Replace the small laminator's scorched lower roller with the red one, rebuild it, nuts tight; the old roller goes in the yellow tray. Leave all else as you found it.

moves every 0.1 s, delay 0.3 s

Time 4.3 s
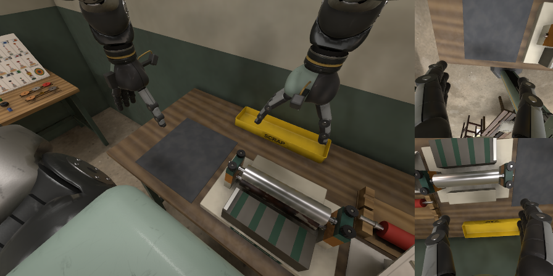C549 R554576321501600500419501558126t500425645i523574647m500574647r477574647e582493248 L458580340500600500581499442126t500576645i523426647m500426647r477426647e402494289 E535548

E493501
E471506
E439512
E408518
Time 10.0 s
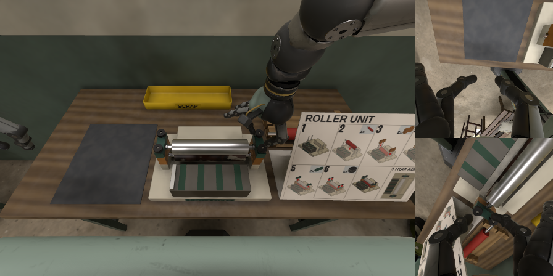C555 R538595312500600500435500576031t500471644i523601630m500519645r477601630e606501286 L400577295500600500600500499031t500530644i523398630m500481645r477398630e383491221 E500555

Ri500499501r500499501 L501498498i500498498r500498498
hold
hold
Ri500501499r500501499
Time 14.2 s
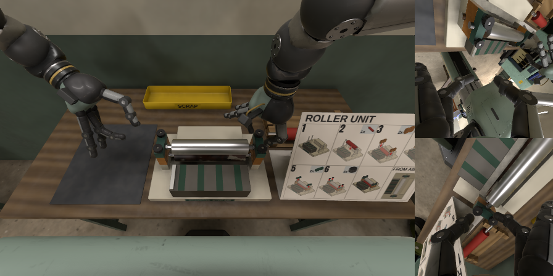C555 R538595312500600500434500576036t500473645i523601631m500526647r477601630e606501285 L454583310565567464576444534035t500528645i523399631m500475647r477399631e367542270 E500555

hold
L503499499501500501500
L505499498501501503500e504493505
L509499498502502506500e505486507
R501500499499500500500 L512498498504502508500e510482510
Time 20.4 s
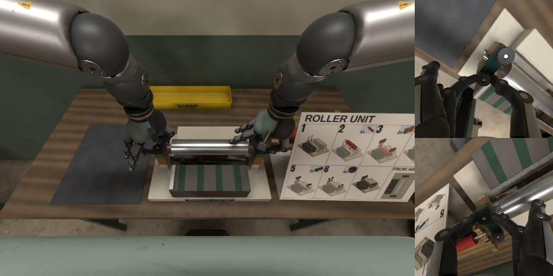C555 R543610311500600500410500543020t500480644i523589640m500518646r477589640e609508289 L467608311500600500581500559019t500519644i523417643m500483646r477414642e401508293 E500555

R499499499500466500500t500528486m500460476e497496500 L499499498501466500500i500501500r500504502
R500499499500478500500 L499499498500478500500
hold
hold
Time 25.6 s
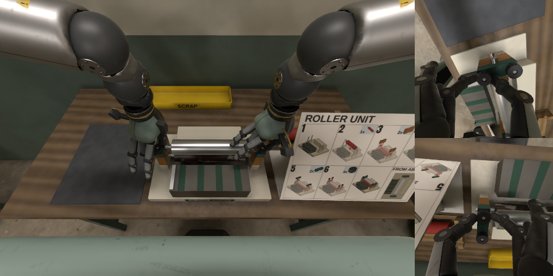C555 R543609311500600500403500478022t500479644i523585642m500518646r477585642e608507288 L467608311500600500527500596023t500522645i523413640m500481647r477414641e401509294 E500555

R500499499500448500500i500497502r500497502e498496498 L500499498501448500500t500493498i500503502m500509498r500502501e499503502
R500500499500448501500t500504499i500498501m500493498r500498501 L500499499500448500500t500492497i500504503m500510497r500502502
R500500499500449501500t500502499i500500501m500496499r500500501e498496498 L500499499500449500500t500496499i500501501m500505499r500501500
R501499499500450500500t500499500i500501499m500499500r500501499 L500499499500450500500t500501500i500497498m500499500r500497498
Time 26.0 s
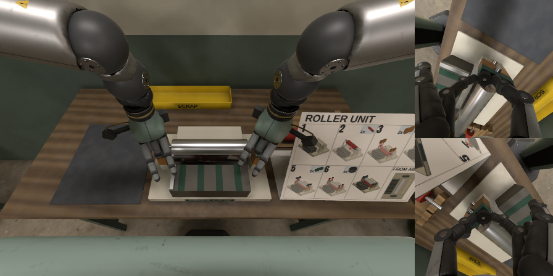C555 R543609311500600500445500417022t500479645i523584642m500518646r477584642e607505287 L468608311500600500453500588023t500522645i523405636m500482646r477405636e400511294 E500555

R500499499501460500500m500501500 L500499498500460500500e500502502
R500500499501481500500t500499500 L500499498500481500500t500501500m500498500
R500500499500507500500t500499500m500501500 L501499499500507500500t500501500
R500500499500532500500t500498500m500501500 L501500499500532500500t500502500m500498500
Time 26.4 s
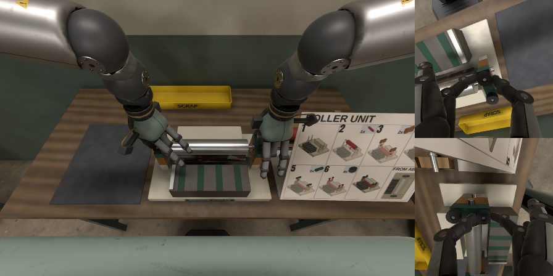C555 R544609311500600500517500401023t500478645i523584642m500519647r477584642e606503286 L468607311500600500405500532024t500522645i523406637m500481647r477406636e399512295 E500555

R500499499500546500500t500494500i500501499m500505500r500501499e501503501 L500500499500546500500t500505500i500497498m500495500e502497499
R500499499500551500500i500509495m500506500r500509495 L500499499500551500500t500505500i500496497m500495500r500496497
R500499499500551500500t500497500i500514491r500514491 L500498498500551500500t500503500i500493494m500496500r500495495
R500499499500551500500t500499500i500513491r500513491e500503503 L500499499500551500500i500495496r500494495e502495499
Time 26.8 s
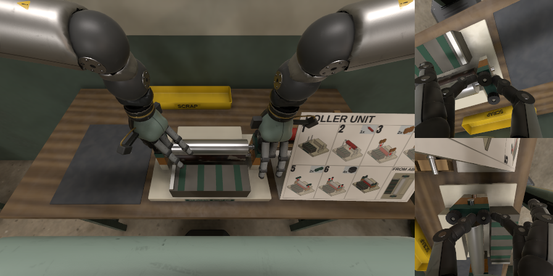C555 R544609311500600500495500400027t500476645i523584642m500521647r477584642e607504287 L468608311500600499415500552027t500524645i523407637m500479647r477405636e399512295 E500555

R500499499500551499500i500510493r500510493 L500500499500551500500i500496497
R500499499500551499500i500506495r500506495 L499500499500551500500i500496497m500499500r500497497
R499500499500551500500i500504497r500504497e501505503 L499499499500551500500i500496496r500499499e502496498
R500500500500551500500 L500499499500551500500
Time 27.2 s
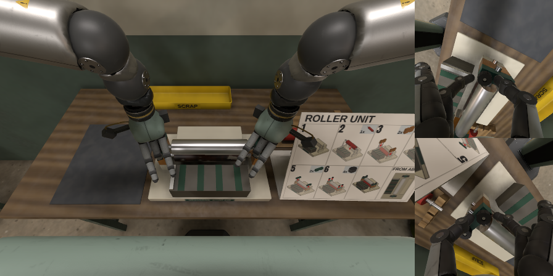C555 R544609311500600500427500432036t500472645i523597634m500526647r477597634e608505287 L468608311500600500475500597035t500528645i523402634m500475647r477400631e400511294 E500555

R500499499500551500500i500503497r500503497 L500499499500551500500
R500499499500551500500i500502498r500502498e501504502 L500500499500551500500r500496497e502496498
R500499499500550499500t500503500m500496500 L500499499500550500500t500496500m500504500r500497498
R500499499500551499500t500505500m500494500 L500499499500551500500t500494500m500505500
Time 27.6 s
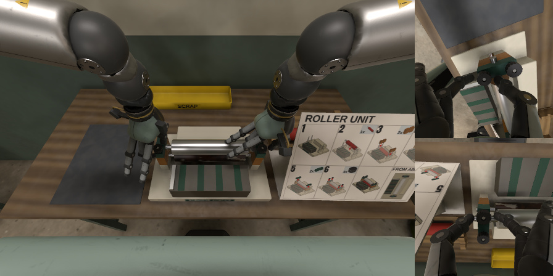C555 R544609311500600500400500502036t500472645i523601630m500526647r477601630e608507288 L467608311500600500549500587036t500528645i523399630m500474647r477400632e401509293 E500555

R500500499500540500500e501503501 L500499499500540500500m500505500
R500500499500519500500t500505500m500496500 L500499499500519500500t500497499m500503499
Rt500503499m500495498r500501499 Lt500491497i500503503m500513496r500501501
Rt500509497i500499501m500485495r500499501 Lt500499500i500499500m500501500r500499499
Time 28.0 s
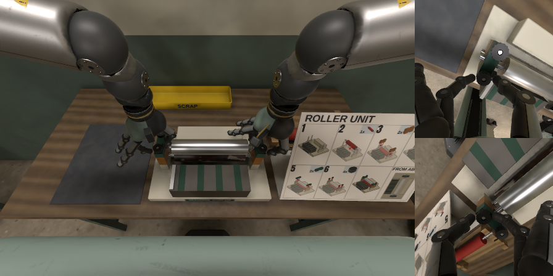C555 R543609311500600499428501570030t500475645i523601631m500522647r477601631e609509289 L467607311500600500595500530029t500524645i523398629m500477647r477398630e401507293 E500555

Rt500514495i500496504m500479491r500496504 Lt500493498i500502502m500511497r500501500
R500499498500489500500i500493506m500480492r500493505 L500500499500489500500t500487496i500505504m500519493r500503503
R500499498500468500500i500492506r500493506 L500500499500468500500t500485494i500508506m500523490r500506505e501501501
R500499498500454501500t500511496m500482493r500493505 L500499499500454500500t500488495i500507505m500519492r500506505
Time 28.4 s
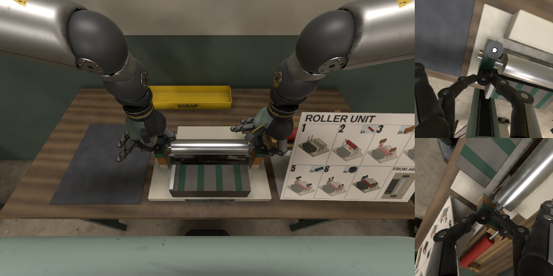C555 R544609311500600499435501576023t500478644i523600632m500518646r477599632e609508289 L467607311500600500598500521023t500521645i523398630m500480646r477399631e401507292 E500555

R500498498500450501500t500510497i500494504m500484494r500493504e499496498 L500499498501450500500t500489496i500504503m500516494r500507505
R500499499500449500500i500494504m500485495r500493504 L500499498501449500500t500491497i500501501m500514495r500506504
R500499498501449500500t500509497i500494504r500494504 L500499498500449500500m500513496r500504503e500503503
R500499498500449500500i500495503m500486495r500493504 L500499498500449500500t500492498i500499499m500512496
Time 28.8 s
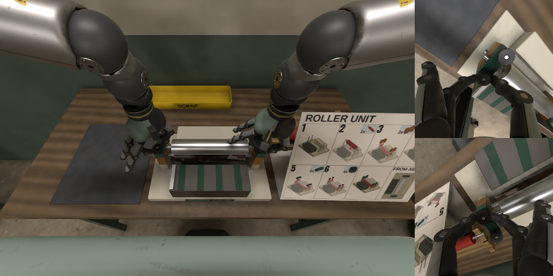C555 R543609311500600499406500535021t500479644i523592638m500518646r477591638e609508288 L467607311500600500576500565020t500520644i523410639m500482646r477405636e401507292 E500555

R500499498500449500500t500508498m500487496e497495498 L500499498500449500500
R500499499500449500500t500507498m500488496r500498501 L500500498500449500500t500492498i500501500m500510497r500499499
R500499498500449500500i500498501m500489496r500498501 L500499498500449500500t500493498i500503502m500508497e500503502
R500499499500450501500t500506498m500490496 L500500499500450500500t500494498i500504503m500507498
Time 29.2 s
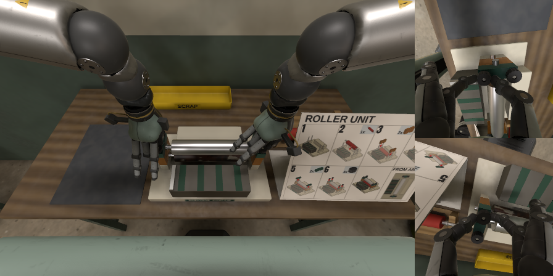C555 R543609311501600500408500460021t500479644i523586642m500518646r477583643e608506288 L467607311500600500508500600021t500521645i523411640m500482646r477412641e400509293 E500555

R501499499500448501500t500505498i500498501m500491497e498495498 L500500499500448500500t500495498i500504502m500505498r500501500
R501499499500448500500t500503499i500499500m500495498r500500499 L500500498501448500500t500497499i500501500m500503499
R500499499501449500500t500499500i500501500m500499500r500501499 L500500498501449500500t500500501i500498498m500501500r500500501e500503502
R500499499500461501500m500501500 L500499498500461500500t500501500m500499500r500499500
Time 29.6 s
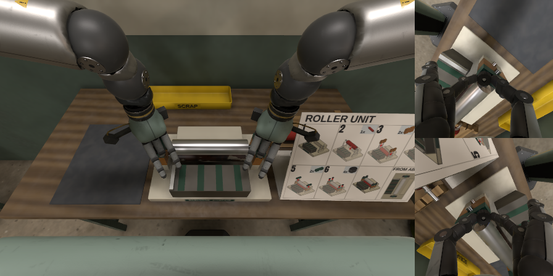C555 R543609311500600500462500408022t500479644i523584643m500518646r477581644e607505287 L467607311500600500437500578021t500521645i523413641m500482646r477412640e400511294 E500555

R500499499500481500500t500499500 L501499499500481500500
R500499499500507500500t500499500m500501500r500501500 L501500499500507500500t500501500m500499500
R500499499500532500500t500499500i500502499m500501500e500501501 L500500499500532500500m500499500
R500500499500547500500t500495500i500503498m500505500r500501500 L500499499500546500500t500504500i500499499m500495500r500500499
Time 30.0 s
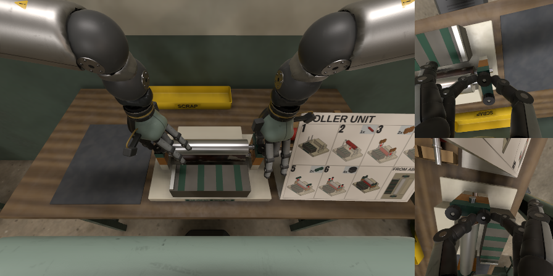C555 R544609311500600500525500403024t500478645i523585643m500520647r477581644e607503286 L467607311500600500403500524024t500523645i523413641m500481646r477411640e399512295 E500555

R500499499500550499500t500495500i500504497m500505500r500510494 L500499499500550500500t500506499i500492495m500494500r500494496e502495498
R500499499500551499500i500511492m500505500r500513492 L500499499500552500500t500506499i500490493r500493495
R500499499500552499500r500513492e500503502 L500499499500552500500t500503499i500489492r500490492
R500500499500551500500i500515488m500501500r500511492 L500500499500551500500t500501500i500492494r500495496
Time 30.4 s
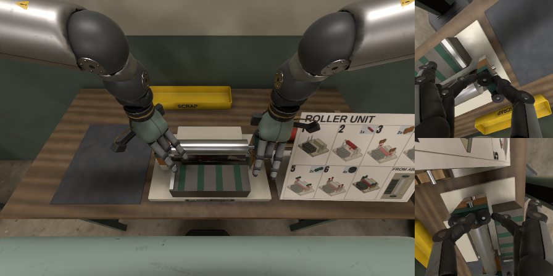C555 R544609311500600500476500403030t500475645i523586642m500522647r477583643e607504286 L468608311500600500425500567029t500525645i523412640m500478646r477412641e399512295 E500555

R499499499501550500500i500513490r500507494 L500499499500550500500t500499500i500494495r500495496e503495499
R500499499500550499500 L500499499500550500500r500495496
R500500499500551499500r500504496e500503503 L500499499500551500500
R500500499500552500500 L499500499500551500500r500496496
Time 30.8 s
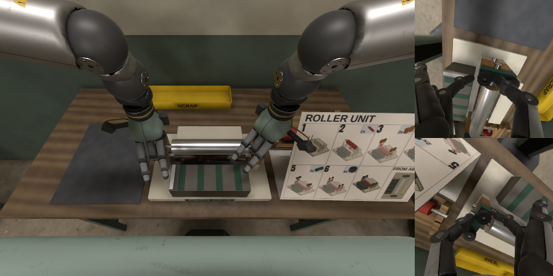C555 R544609311500600500415500447036t500472645i523594636m500526647r477598634e608505287 L468607311500600500494500600037t500529645i523400631m500475646r477405636e400510294 E500555

R500499499500551500500i500503497e502504502 L499499499500551500500r500496496e503495499
R500499499500550500500t500503500i500502498m500496500 L500499499500551500500t500497500m500503500
R500499499500552500500t500504500m500495500e501504502 L500499499500552500500t500496500m500504500
R500500499500540500500t500504500m500495500 L500500499500539500500t500496500
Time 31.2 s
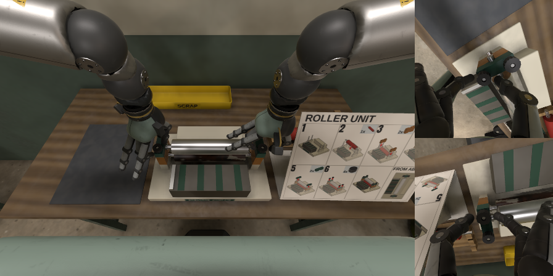C555 R544609311500600500402500521036t500472645i523601631m500526647r477598633e608507288 L467607311500600500564500576036t500528645i523398629m500475646r477401632e400509293 E500555

R500499499500518500500t500504500m500496500 L500499499500518500500t500496500m500504500
Rt500500501m500499500 Lt500496500m500503500
Rt500505499i500501499m500491497r500503497 Lm500504499r500496497
Rt500513496i500499501m500479492r500501499 Lt500492497i500504503m500514495r500499499
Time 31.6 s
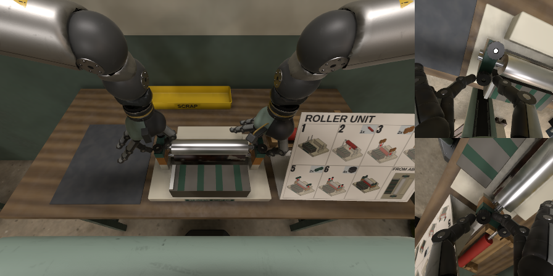C555 R544609311500600499434500575028t500476645i523600631m500521647r477598633e609509289 L467607311500600500597500522029t500525645i523398629m500478646r477401633e401507292 E500555

R500500498500488500500t500521492i500495504m500470486r500498502 L500499498500488500500t500485494i500506505m500524490r500502501
R500500498500468500500t500518493i500493505m500473488r500496503 L500499498501468500500t500482492i500506505m500528487r500506505e501501501
R500499498500454500500t500516494i500493505m500476490r500495504 L501499499501454500500t500483493i500506505m500525488r500506505
R500499498501450500500t500513496i500493505m500480492r500495504e496495499 L501499499500451500500t500483494i500506505m500525489r500506505
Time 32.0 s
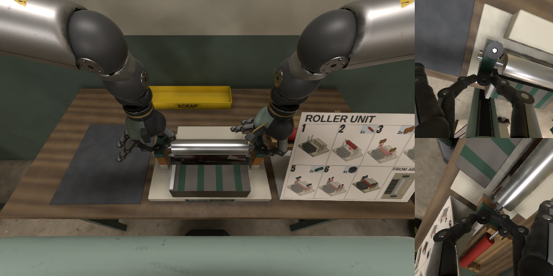C555 R544609311500600499433500574022t500478644i523599632m500518646r477597634e609509289 L467607311500600500597500523022t500521644i523400631m500481646r477400632e401507292 E500555

R500499498500450500500t500511496i500493504m500482493r500495504 L501499499500450500500t500484494i500507505m500524490r500507505
R500499499500449500500t500510497i500493504m500484494r500497502e497495498 L500499499500449500500i500507504m500523490e500503502
R500499499500449501500t500509497i500494503m500485495 L500499498500449500500t500486495i500505503m500522491
R500499498500449501500t500508497i500493504m500486495e498496498 L501499498501448500500i500506503m500521491r500503502
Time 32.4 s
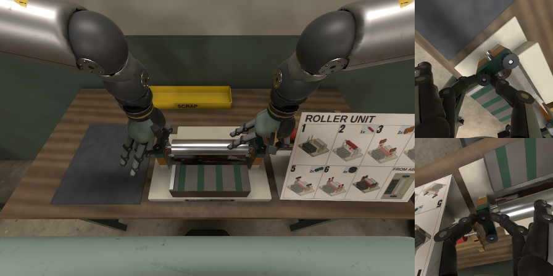C555 R543609311500600500401500516021t500479644i523591638m500518646r477592638e609507288 L467607311500600500561500579020t500520644i523406637m500482645r477407637e401508293 E500555

R501499499500449500500i500493503m500487496r500501499 L501499499501449500500t500487496i500507504m500520492r500503502
R501499499500448500500t500507498m500488496 L500499499500449500500m500519493e500503502
R500499499500449500500i500496501m500488496 L500499499500448500500t500487496i500506503m500518493
R500500499501450500500t500506498m500489496e497495499 L501499498500449500500t500488496m500517494
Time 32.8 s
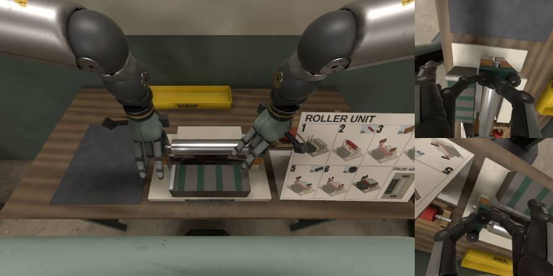C555 R543609311500600500417500444022t500479644i523583643m500518646r477587641e608505287 L467607311500600500489500599020t500521644i523414641m500483645r477412640e400510294 E500555

R500500499501449501500t500503499i500500501m500494498r500502499 L501499498500450500500t500494498i500501500m500509497
R500499499500449500500t500501500i500501500m500499500r500501499e498496498 L500499498500450500500t500499500i500497499m500499500e500503502
R501499499500460500500t500499500m500501500 L500500499500460500500t500500499r500499500
R500499499500481500500 L500500498500480500500t500500499i500498499m500499500
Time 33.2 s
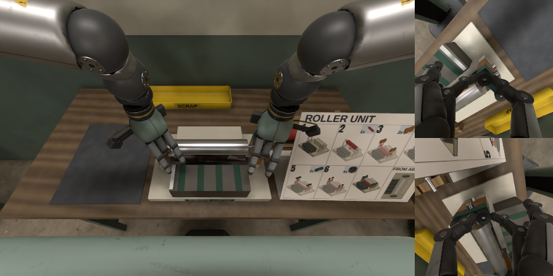C555 R543609311500600500480501402022t500479644i523577645m500518646r477584643e607504287 L467607311500600500423500564021t500521645i523420644m500483646r477414642e399511294 E500555

R500500499500507500500t500499500m500501500r500498501 L500499498501507500500t500501500m500499500
R500500499500532500500t500498500i500502499m500501500r500499501e500502502 L500499499500532500500t500501500
R500499499500547500500t500495500i500505498m500506500r500501500 L500499499500546500500t500504500m500496500
R500499499500551500500t500494500i500513493m500506500r500511493 L500499499500551500500t500505500m500495500e503495499
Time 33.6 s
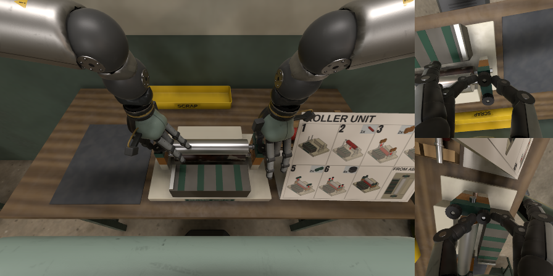C555 R544609311500600500524500403025t500478645i523578645m500520647r477585642e607502286 L468607311500600499403500525024t500523644i523418643m500481646r477414642e399512295 E500555

R500500499500550500500i500514492r500509494 L500499499500551500500m500496500
R500499499500550499500t500498500i500513491m500502500r500513490e499503503 L501499499500551500500t500502500i500493496r500496497
R500499499500552499500i500512491 L500500499500551500500i500487492m500498500r500489492e503496499
R499499499500552499500i500509493r500507494 L499500499500551500500i500487491
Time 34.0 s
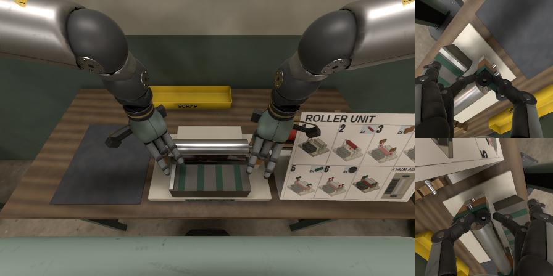C555 R544609311500600500458500409034t500473645i523586641m500525647r477589640e607504287 L467607311500600500440500580032t500526644i523418643m500477646r477415642e399511294 E500555

R500500499500551500500i500507495r500507494 L499499499500551500500i500487491
R500500499500550500500r500507494e501504501 L500499499500550500500i500491493r500487489e502496498
R500499499500550500500r500504496 L500499499500551500500i500494495r500489491
R500499499500550499500r500502498 L500499498500551500500i500498498
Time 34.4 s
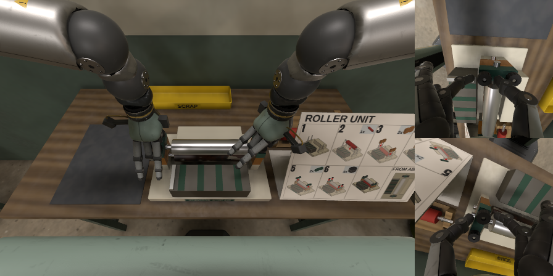C555 R543609311501600500406500465037t500472645i523600631m500526647r477597634e608506288 L467607311500600500513500599035t500528645i523406636m500475646r477409639e400509294 E500555

R500499499500551499500t500503500m500496500r500501499e501504503 L500499499500551500500t500497500m500503500e503495499
R500499499500551500500t500505500m500495500 L500500499500550500500t500496500m500504500
R500499499501540500500m500495500 L500499499500539500500
R500500498500519500500t500505500m500495500 L500499499500519500500t500496500m500504500
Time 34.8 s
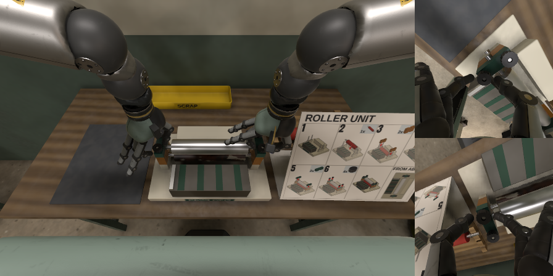C555 R543609311501600499408501539037t500472645i523602629m500526647r477602630e608507289 L467607311500600500578500562035t500528645i523401633m500475646r477401632e400508293 E500555

Rt500501500m500497499 Lt500496500
Rt500508498i500498501m500486496r500497503 Lt500496499m500507498r500499499
Rt500515495i500495504m500476490r500494505 L500500499500500500500t500490497i500500499m500517494r500501501
Rt500519493i500494505m500472487r500494505 Lt500484494i500503503m500526489r500505504
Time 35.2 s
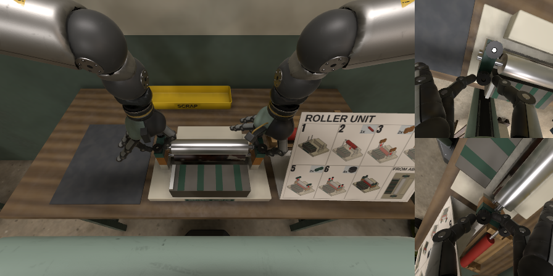C555 R543609311500600499435500576027t500477645i523602629m500521647r477603629e609509289 L467607311500600500598500521027t500523644i523401632m500478646r477400631e401507292 E500555

Rt500517494i500494505m500475489r500494505 Lt500484494i500506504r500507505
R501499499t500515495i500494505m500477491r500494505 Lt500483494i500506504m500526489r500507506
R501499499500497500500t500512496i500493505m500481493r500494505e498496499 L500499499500496500500i500506504m500525490r500507505
R500499499501479500500t500511496i500493504m500483494r500493505 L500499499500479500500i500507504r500507504
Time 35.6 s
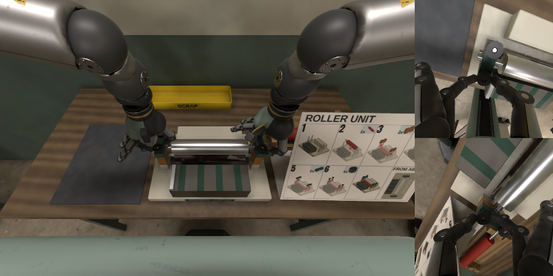C555 R543609311500600499435501576022t500479644i523598633m500518646r477598633e610509289 L467607311500600500598500521022t500521644i523404635m500481646r477403634e401507292 E500555

R500499499501459500500t500510497i500493504m500484495 L500499499500460500500t500485494i500507504m500524490r500506504e500502502
R500499499500451500500t500509497i500493504m500486495 L500499498500451500500t500485495i500507504m500522491r500505503
R500499499500450500500t500508498i500493504m500487496r500498501e497496499 L500499498501449500500t500487495i500507504m500520492r500506503
R500499499500449500500t500507498i500493504m500488496r500498501 L500499499501449500500t500488496i500507503m500519493r500504502
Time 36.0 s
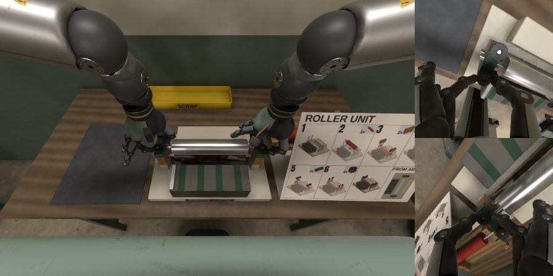C555 R543609311500600500420500560022t500479644i523589639m500519646r477591639e609508289 L467607311500600500591500542021t500521644i523412640m500482646r477412640e401507293 E500555

R500499499500448500500i500494503m500489496r500498501e497496499 L500499499500449500500m500517493r500503502e501503502
R500499499500449500500t500506498m500490497r500497502 L501499498500449500500t500489496i500503501m500517494r500504502
R500499499500449501500i500497501m500491497r500496502e498496498 L501499498500449500500i500501501m500516494r500503501
R500499499500449501500t500505498i500499500r500497501 L500500498500449500500m500515494r500501500
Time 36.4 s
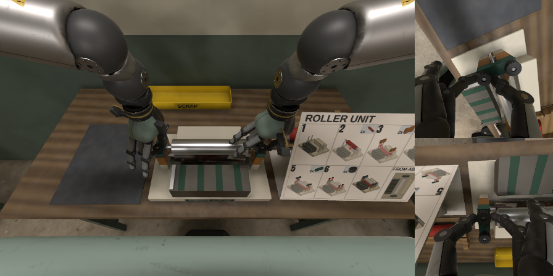C555 R544609311501600500401501488023t500478645i523582644m500519647r477587641e608506288 L467607311500600500536500593022t500521644i523420644m500482646r477417643e400509293 E500555

R500499499500449500500r500499500 L500499499500449500500r500501500e500503502
R500500499500449500500t500506498i500501499r500498501 L500499499500449500500m500514495r500502501
R500499499500449500500t500505499i500501500m500493498r500498501e497495499 L501500498501448500500t500491497m500511496r500502501
R500499499501449501500t500502500i500500501m500497500r500499501 L501500498501449500500t500497499m500504499r500499500
